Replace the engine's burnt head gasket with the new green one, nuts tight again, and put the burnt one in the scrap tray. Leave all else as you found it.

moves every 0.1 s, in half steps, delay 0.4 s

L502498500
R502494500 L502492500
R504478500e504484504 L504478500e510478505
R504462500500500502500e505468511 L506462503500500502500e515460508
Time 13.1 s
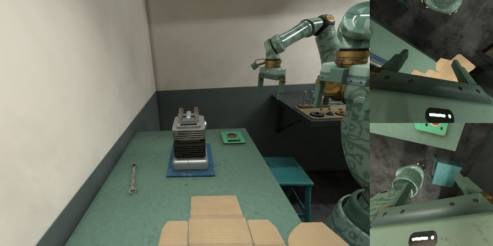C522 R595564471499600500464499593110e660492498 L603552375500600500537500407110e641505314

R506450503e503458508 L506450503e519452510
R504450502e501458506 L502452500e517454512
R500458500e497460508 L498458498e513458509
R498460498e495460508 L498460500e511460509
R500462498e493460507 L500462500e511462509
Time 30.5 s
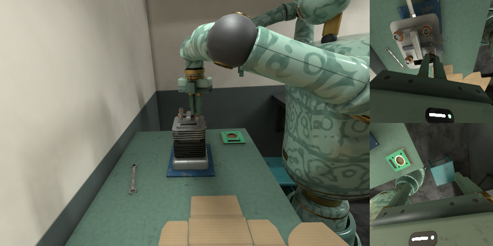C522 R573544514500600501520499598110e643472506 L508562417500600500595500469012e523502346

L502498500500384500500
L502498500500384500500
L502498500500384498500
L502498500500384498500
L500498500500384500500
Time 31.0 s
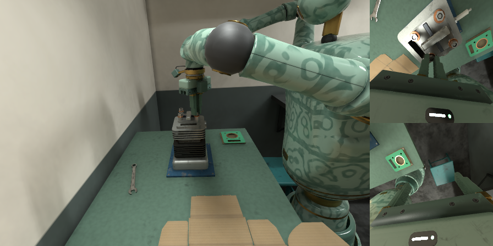C522 R573544514500600501520499598110e643472506 L508562417500600500561500579012e521506346

L500498500498384500500
L500498500498382500500
L502498500500382500500
L502498500500384500500
L502498500500384500500
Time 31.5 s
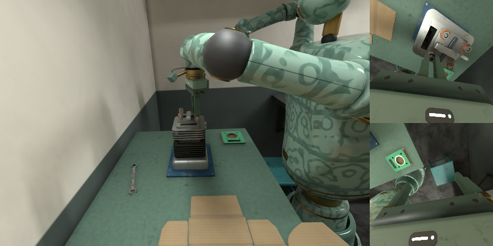C522 R573544514500600501520499598110e643472506 L508562417500600500466500594012e521508346

L502498500500384500500e494526503
L502498500500392500510
L502498500500432498509
hold
L500500500500498500500
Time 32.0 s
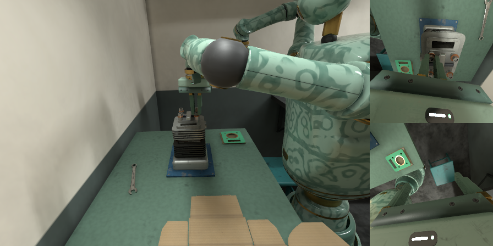C522 R573544514500600501520499598110e643472506 L508562417500600500401500510012e520512346

hold
hold
hold
L502498498500550500500
L502498500502600500500
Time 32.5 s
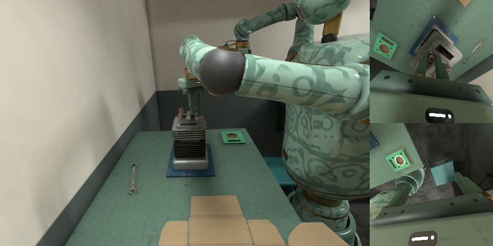C522 R573544514500600501520499598110e643472506 L508562417500600500409500459021e519515346

L500498500502614500500
L500500498500616500500
L500500498500616500500
L500498500500616500500
L502498500502616500500
L502500500502618500500
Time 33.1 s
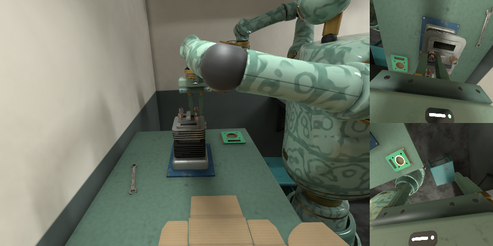C522 R573544514500600501520499598110e643472506 L508562417500600500404500528021e520512346

L500498498500618502500
L500498500500616502500
L502498500502616500500
L500500500500616500500
L500500498500616500500
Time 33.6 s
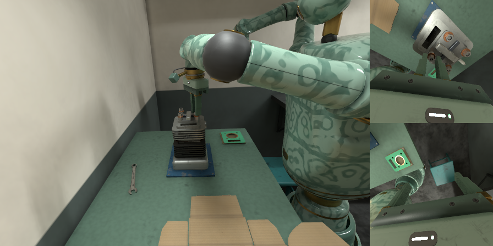C522 R573544514500600501520499598110e643472506 L508562417500600500484500599021e521507346

L502498500500616500500
L502498500500616500500
L500500500502618500500
L500500498502616498500
L500498498500616500500
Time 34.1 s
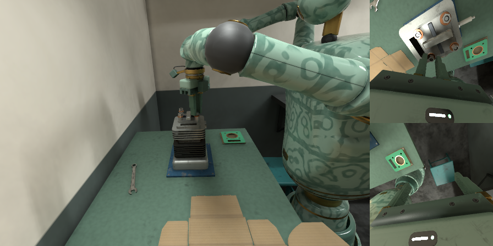C522 R573544514500600501520499598110e643472506 L508562417500600500575500567021e522505346

L500498500500616500500
L502500500500616500500
L500500500500616500500
L500498498500618500500
L502498500502618500500
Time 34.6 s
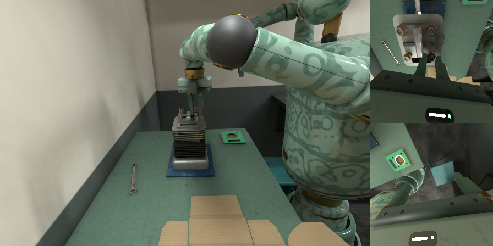C522 R573544514500600501520499598110e643472506 L508562417500600500588500452021e523502347

L502498500502608500500
L500500498500566500500
L500500498500522500479
hold
hold
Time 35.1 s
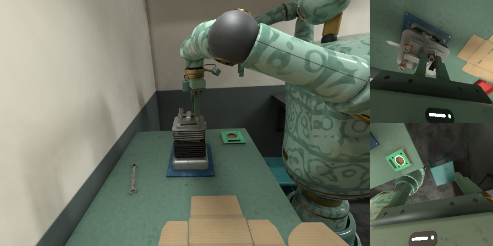C522 R573544514500600501520499598110e643472506 L508562417500600500496500400021e524500347

hold
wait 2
L502498500498450500500
L502498500498402500500
L502498500500386500500
L502498500500384500500
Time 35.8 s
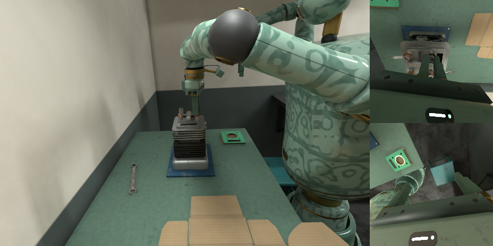C522 R573544514500600501520499598110e643472506 L508562417500600500477500403012e524500347

L502498500500384500500
L502498500500384500500
L502498500500384500500
L502498500500382500500
L502498500500382500500
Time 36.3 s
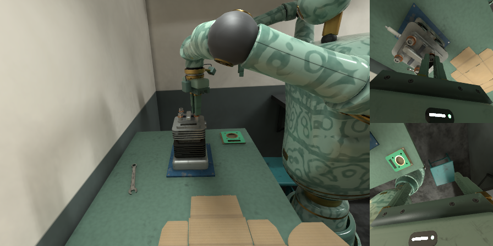C522 R573544514500600501520499598110e643472506 L508562417500600500564500423012e523501347

L502498500500384500500e494514499
L502498500500384500500
L502498500500384500500
L502498500500384500500
L502498500500384498500
